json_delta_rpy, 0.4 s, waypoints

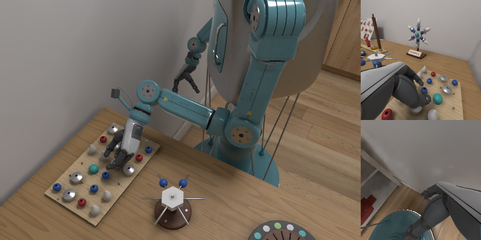R 195 -227 562, -16 77 -61, 78 -28 -56, 96, tips 15 -12 123, 21 106 124, 4 106 125. L 479 289 819, 71 13 -69, 18 -98 1, 17, tips 15 -24 124, 16 -69 125, 6 -44 74. Base. Camera 333 858 1598, -7 -67 -74, -99 10 0

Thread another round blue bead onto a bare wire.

{"right": {"position": {"x": 0.1, "y": 0.2, "z": 0.0}}, "left": {"position": {"x": 0.5, "y": 6.1, "z": -2.1}, "rotation": {"roll": 0.0, "pitch": 0.1, "yaw": 0.0}, "thumb": {"thumb_x": -0.1, "thumb_y": 0.1, "thumb_z": -0.4}, "index": {"index_x": -0.1, "index_y": 0.2, "index_z": 0.0}, "middle": {"middle_x": 0.0, "middle_y": -0.1, "middle_z": 0.2}}, "base": {"forward": -0.1, "left": 0.0, "turn_left": 0.0}}
